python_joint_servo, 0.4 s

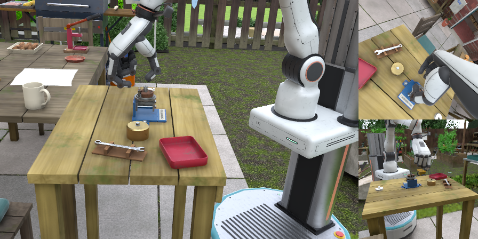R joints 12 18 86 -22 66 -12, 657 -124 133, -29 5 -96, 91 -28 -29, 25, tips 23 32 157, 24 95 156, 9 61 106, -14 57 94, -30 56 85. Torso joints 421. Base. Camera 1139 784 477, -53 -75 -40, -83 55 6
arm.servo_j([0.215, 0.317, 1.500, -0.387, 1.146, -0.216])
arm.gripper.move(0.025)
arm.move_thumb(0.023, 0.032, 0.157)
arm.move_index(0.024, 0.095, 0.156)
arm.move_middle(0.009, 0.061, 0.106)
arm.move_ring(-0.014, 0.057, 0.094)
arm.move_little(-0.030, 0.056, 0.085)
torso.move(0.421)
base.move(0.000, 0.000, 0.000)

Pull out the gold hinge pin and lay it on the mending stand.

arm.servo_j([0.272, 0.393, 1.385, -0.471, 1.354, -0.241])
arm.gripper.move(0.010)
arm.move_thumb(0.024, 0.044, 0.155)
arm.move_index(0.025, 0.086, 0.157)
arm.move_little(-0.030, 0.056, 0.084)
